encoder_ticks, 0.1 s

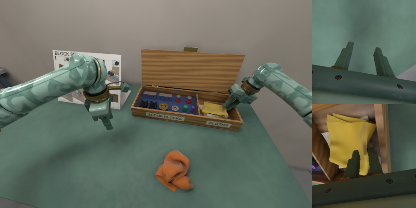R joints 76 48 -58 61 121 -106 53, 593 -378 921, 7 32 -94, -17 -93 -33, 18. L joints 85 42 -68 115 135 -134 45, 439 179 994, 0 1 -100, -97 -24 0, 43. Torso joints 301. Base. Head 0 43. Camera 164 0 1342, 73 0 -68, 0 -100 0
2908,2596,1386,2746,3430,837,2648,18,3009,2526,1271,3362,3586,518,2559,43,301,0,0,2048,2047,2537

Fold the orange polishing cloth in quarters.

2919,2603,1387,2748,3445,818,2657,21,3009,2526,1271,3362,3586,518,2559,43,301,0,0,2048,2048,2537
